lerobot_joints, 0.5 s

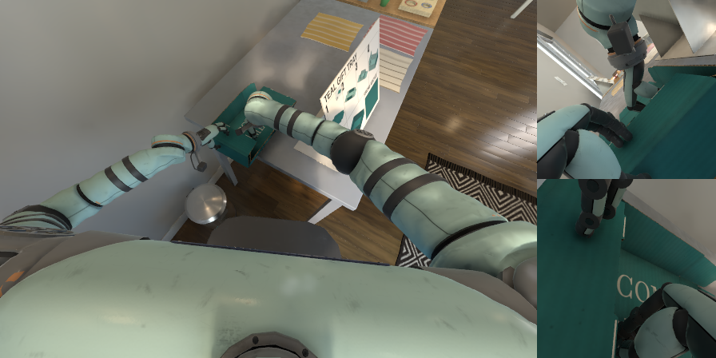R joints 67 -2 -65 45 64 -68 50, 508 113 813, -20 -12 -97, 83 50 -23, 0, tips 10 32 103, 18 38 104, 3 40 104. L joints 11 55 -33 118 33 -39 41, 442 213 869, 31 -16 -94, -83 43 -35, 42, tips 13 -17 104, 18 -70 105, 3 -73 105. Torso joints 296. Base. Head 6 63. Camera 87 7 1400, 39 4 -92, 10 -100 -1
{"right_j1.pos": 67.1, "right_j2.pos": -1.7, "right_j3.pos": -65.2, "right_j4.pos": 45.4, "right_j5.pos": 64.2, "right_j6.pos": -68.0, "right_j7.pos": 49.8, "right_grip.pos": 0, "right_thumb_x.pos": 10.3, "right_thumb_y.pos": 32.2, "right_thumb_z.pos": 103.5, "right_index_x.pos": 18.2, "right_index_y.pos": 37.5, "right_index_z.pos": 103.8, "right_middle_x.pos": 3.2, "right_middle_y.pos": 39.7, "right_middle_z.pos": 103.8, "left_j1.pos": 10.9, "left_j2.pos": 55.1, "left_j3.pos": -32.6, "left_j4.pos": 117.5, "left_j5.pos": 32.6, "left_j6.pos": -39.2, "left_j7.pos": 41.2, "left_grip.pos": 52, "left_thumb_x.pos": 13.1, "left_thumb_y.pos": -17.0, "left_thumb_z.pos": 103.8, "left_index_x.pos": 17.7, "left_index_y.pos": -70.3, "left_index_z.pos": 105.0, "left_middle_x.pos": 3.0, "left_middle_y.pos": -72.9, "left_middle_z.pos": 104.6, "t1.pos": 295.9, "forward.pos": 0.0, "left.pos": 0.0, "turn_left.pos": 0.0, "pan.pos": 5.7, "tilt.pos": 63.0}

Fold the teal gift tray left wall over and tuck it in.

{"right_j1.pos": 66.8, "right_j2.pos": -2.2, "right_j3.pos": -65.5, "right_j4.pos": 44.2, "right_j5.pos": 64.1, "right_j6.pos": -67.3, "right_j7.pos": 49.1, "right_grip.pos": 1, "right_thumb_x.pos": 10.7, "right_thumb_y.pos": 36.1, "right_thumb_z.pos": 102.3, "right_index_x.pos": 19.4, "right_index_y.pos": 43.5, "right_index_z.pos": 104.8, "right_middle_x.pos": 3.1, "right_middle_y.pos": 40.1, "right_middle_z.pos": 104.2, "left_j1.pos": 10.9, "left_j2.pos": 54.7, "left_j3.pos": -33.6, "left_j4.pos": 116.1, "left_j5.pos": 32.6, "left_j6.pos": -38.7, "left_j7.pos": 40.6, "left_grip.pos": 41, "left_thumb_x.pos": 12.6, "left_thumb_y.pos": -13.2, "left_thumb_z.pos": 105.0, "left_index_x.pos": 18.0, "left_index_y.pos": -64.7, "left_index_z.pos": 105.0, "left_middle_x.pos": 3.3, "left_middle_y.pos": -68.2, "left_middle_z.pos": 105.1, "t1.pos": 295.0, "forward.pos": 0.0, "left.pos": 0.0, "turn_left.pos": 0.0, "pan.pos": 5.7, "tilt.pos": 63.0}
